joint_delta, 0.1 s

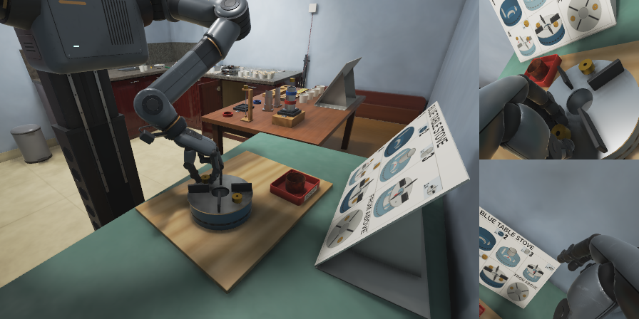R joints 111 35 -66 66 -103 90 -126, 598 68 558, 0 0 -100, 100 0 0, 96, tips 17 -13 122, 29 106 123, 6 107 125, -18 107 121. L joints 79 25 -111 110 47 -91 154, 446 -1 85, 0 1 -100, -78 -62 -1, 15, tips 18 -31 123, 25 -63 124, 6 -63 124, -13 -40 64. Torso joints 779. Camera 823 -386 424, -50 73 -47, 83 56 -1

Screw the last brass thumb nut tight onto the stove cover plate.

R498497499495499497497500 L553569400563323678338485t500483495i499509497m500506498r500500498
